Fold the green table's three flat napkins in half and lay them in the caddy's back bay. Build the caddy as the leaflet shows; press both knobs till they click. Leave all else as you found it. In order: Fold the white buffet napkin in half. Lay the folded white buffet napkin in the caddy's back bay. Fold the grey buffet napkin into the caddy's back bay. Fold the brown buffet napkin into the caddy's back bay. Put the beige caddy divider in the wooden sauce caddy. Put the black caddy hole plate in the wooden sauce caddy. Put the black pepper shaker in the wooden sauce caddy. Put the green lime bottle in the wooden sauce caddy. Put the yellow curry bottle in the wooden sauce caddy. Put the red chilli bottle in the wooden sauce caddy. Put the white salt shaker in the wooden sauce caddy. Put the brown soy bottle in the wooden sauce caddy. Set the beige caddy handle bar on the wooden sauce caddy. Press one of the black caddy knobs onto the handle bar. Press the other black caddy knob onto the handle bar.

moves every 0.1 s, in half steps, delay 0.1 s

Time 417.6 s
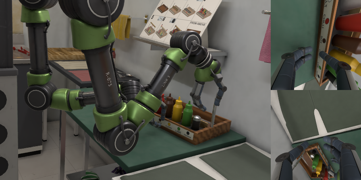C517 R571579487523597508408525470039t500472645i512527646m488527646e495593444 L538621545541584536563446556019t500518645i512483646m488483646e419597522

L466478513493488497500t500502500i500498500m500498500
L442462526487478496500t500502500
L424450538483470497500t500503500i500497500m500497500
L417440553479462496500t500502500
L419438563479458496500t500502500i500497500m500497500
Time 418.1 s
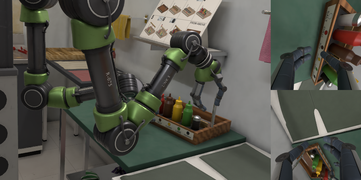C517 R571579488523597508408525470039t500472645i512527646m488527646e495593444 L530616550538586535555449566025t500522645i512480647m488480646e416597522

L424436570476456494500
L429438573476454494500t500502500i500498500m500498500
L432440577476454494500
L434442578476454494500t500502500i500498500m500498500
L438446578476454494500i500499500
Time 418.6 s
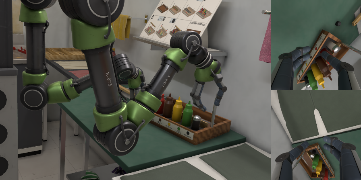C517 R571579488523597508408525470039t500472645i512527646m488527646e495593444 L516604563532590531531459586030t500524645i512477647m488477647e414597522

L442448579476454494500t500502500i500498500
L447452580476456494500i500499500m500499500
L449456580478456494500i500499500m500499500
L452460579478456494500t500501500i500499500m500499500
L456462578476454494500t500501500m500498500
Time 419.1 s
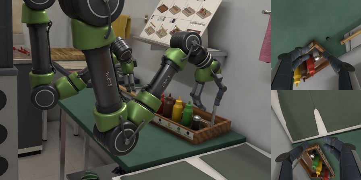C517 R571579488523597508408525470039t500472645i512527646m488527646e495593444 L505595579527593525502474596034t500526646i512475647m488475647e421597524

L461464579476454494500i500499500m500499500
L464468576477456496500t500501500i500499500m500499500
L469472571479460496500
L476478562481464498500
L481484549485472497500
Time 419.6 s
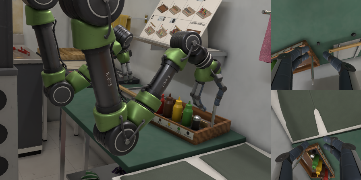C517 R571579488523597508408525470039t500472645i512527646m488527646e495593444 L499589593524595518473489596036t500527646i512474647m488474647e433595532

L487488535489478498500
L490492520
hold
hold
hold
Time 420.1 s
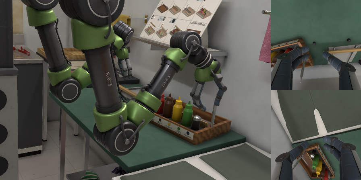C517 R571579488523597508408525470039t500472645i512527646m488527646e495593444 L497587599523596515462495592036t500527646i512474647m488474647e438593538

hold
B500503500
B501510500
B503522500
B505534500
B506545500
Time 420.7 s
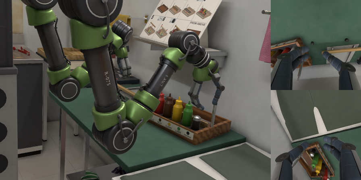C517 R569579491523597509408524470039t500472645i512527646m488527646e493593447 L495587603523596515462494592037t500527646i512474647m488474647e436593542

B507553499
L496500503 B508560499
B508566499
B508569500
B508569500
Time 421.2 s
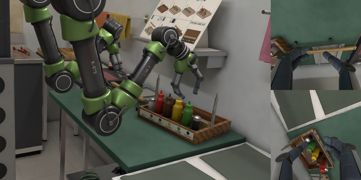C517 R556579519523597508408524470039t500472645i512527646m488527646e482593473 L482587631523596515462495592037t500527646i512474647m488474647e425593567

B509567500
B508564499
B508558499
B506550499
B505541500
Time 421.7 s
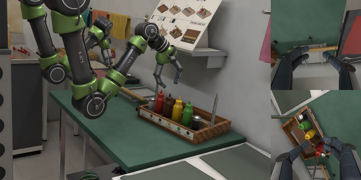C517 R542579550523597508408525471039t500472645i512528646m488527646e467593503 L469588661524596514462495593037t500527646i512474647m488474647e411593597

B504530500
B503518500
hold
hold
hold
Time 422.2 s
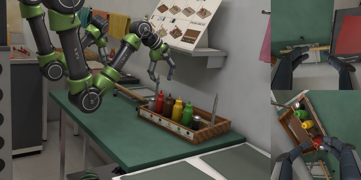C517 R538579559523597508408525471039t500472645i512527646m488527646e462593515 L464588671524596514462495593037t500527646i512474647m488474647e406593610

hold
hold
hold
hold
hold
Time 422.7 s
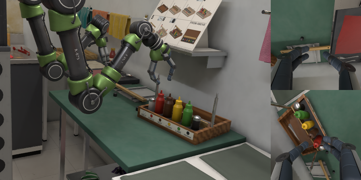C517 R538579559523597508408525471039t500472645i512527646m488527646e462593515 L464587671523596515462495593037t500527646i512474647m488474647e406593610

hold
R486502513500498502500
R472504532501496504500
R452510558499492506500
R438514580500490508500
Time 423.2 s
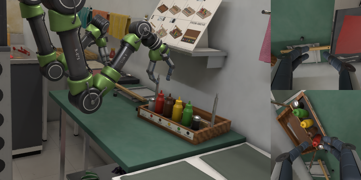C517 R536579561522597508408524470039t500472645i512527646m488527646e462593516 L464587671523596515462495593037t500527646i512474647m488474647e406593610

R429520594498488511500
R426522600498488513500
R427526602498488513500
R429528602500488512500
R429532604500488512500
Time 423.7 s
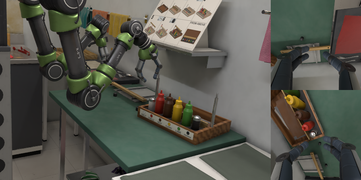C517 R524583578516598508409518463039t500472645i512528646m488527646e460593521 L464587671523596515462495593037t500527646i512474647m488474647e406593610

R431532603500488512500
R433536605500488512500
R438538606500488512500
R448540608500488512500
R461544612500488512500
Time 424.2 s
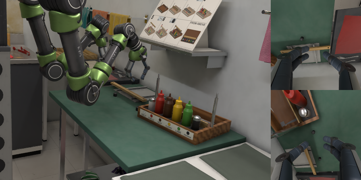C517 R510590600506599509411509455039t500472645i512528646m488527646e458591528 L464587671523596515462495593037t500527646i512474647m488474647e406593610

R474546615500488512500
R485548617500488512500
R495550617500488510500
R501552616502490510500
R504556613502492508500
